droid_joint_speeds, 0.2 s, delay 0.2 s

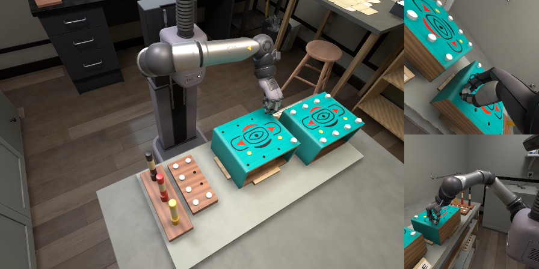R joints 127 13 82 96 -90 -82 82, 469 99 171, -1 0 -100, 100 0 -1, 10, tips 13 28 105, 20 51 105, 5 52 105, -8 35 49. Torso joints 707. Base. Camera 800 -374 708, -50 33 -80, 49 87 4

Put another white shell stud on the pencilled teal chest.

[-0.02, 0.00, -0.04, 0.08, -0.03, 0.04, 0.08, 1.00, 0.000, 0.000, 0.000, 0.000, 0.000, 0.000, 0.000, 0.000, 0.000, 0.000, 0.000, 0.000, 0.000, 0.000, 0.000, 0.00]
